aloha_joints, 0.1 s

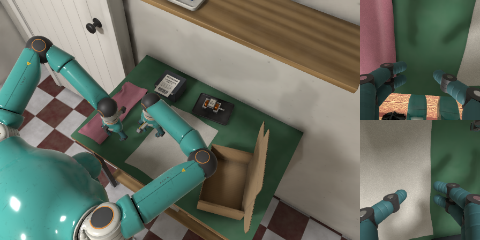R joints 94 45 -76 101 90 -80 -15, 451 -45 912, 0 9 -100, -1 100 9, 40, tips 0 -29 145, 12 28 146, -12 28 147. L joints 115 46 -105 121 -86 64 5, 356 78 890, 1 7 -100, 0 -100 -7, 40, tips 0 29 145, 12 -28 146, -12 -28 147. Torso joints 464. Base. Camera 29 -486 2007, 42 29 -86, 57 -82 0
[2.010, 0.799, -1.829, 2.108, -1.505, 1.122, 0.082, 0.32, 0.000, 0.029, 0.145, 0.012, -0.028, 0.146, -0.012, -0.028, 0.147, 1.647, 0.782, -1.328, 1.757, 1.576, -1.394, -0.263, 0.32, 0.000, -0.029, 0.145, 0.012, 0.028, 0.146, -0.012, 0.028, 0.147, 0.464, 0.000, 0.000, 0.000]

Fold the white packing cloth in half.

[1.999, 0.663, -1.774, 2.030, -1.482, 1.117, 0.152, 0.32, 0.000, 0.030, 0.145, 0.012, -0.028, 0.147, -0.012, -0.028, 0.147, 1.669, 0.685, -1.340, 1.506, 1.575, -1.430, -0.414, 0.32, 0.000, -0.029, 0.145, 0.012, 0.029, 0.147, -0.012, 0.028, 0.147, 0.463, 0.000, 0.000, 0.000]
